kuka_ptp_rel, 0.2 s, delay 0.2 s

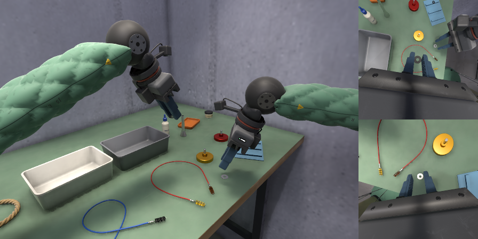R joints 54 36 -70 114 -120 74 4, 686 2 53, 16 37 -91, 92 -40 0, 28. L joints 45 44 -43 120 -115 83 3, 720 138 193, 29 -42 -86, -82 -57 0, 19. Torso joints 705. Camera 172 168 387, 93 -8 -36, -10 -99 -4

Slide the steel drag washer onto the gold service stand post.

R: PTP_REL {A1 2.17, A2 -2.69, A3 -2.42, A4 -2.83, A5 1.19, A6 6.53, A7 0.87}
L: GRIP(17.0)
